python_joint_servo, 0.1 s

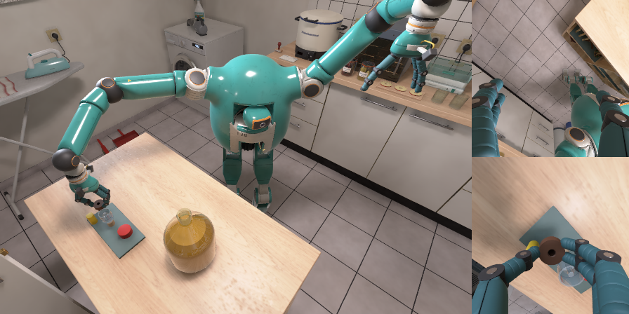R joints 72 93 -80 70 108 -73 -107, 432 -603 893, -2 2 -100, -14 99 2, 28, tips 0 -22 145, 12 22 146, -12 23 146. L joints 7 146 24 75 -36 111 -77, 348 368 1325, 0 0 -100, 0 -100 0, 126, tips 0 75 145, 12 -74 147, -12 -74 147. Torso joints 467. Base. Camera 985 -88 1668, -72 1 -70, 2 100 0
right.servo_j([1.261, 1.619, -1.393, 1.224, 1.891, -1.271, -1.864])
right.gripper.move(0.028)
right.move_thumb(0.000, -0.022, 0.145)
right.move_index(0.012, 0.022, 0.146)
right.move_middle(-0.012, 0.023, 0.146)
left.servo_j([0.124, 2.551, 0.418, 1.303, -0.628, 1.930, -1.347])
left.gripper.move(0.126)
left.move_thumb(0.000, 0.075, 0.145)
left.move_index(0.012, -0.074, 0.147)
left.move_middle(-0.012, -0.074, 0.147)
torso.move(0.467)
base.move(0.000, 0.000, 0.000)

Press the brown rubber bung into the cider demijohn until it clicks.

right.servo_j([1.342, 1.650, -1.358, 1.270, 1.865, -1.376, -1.801])
right.gripper.move(0.013)
right.move_thumb(0.000, -0.003, 0.137)
right.move_index(0.012, 0.007, 0.141)
right.move_middle(-0.012, 0.007, 0.141)
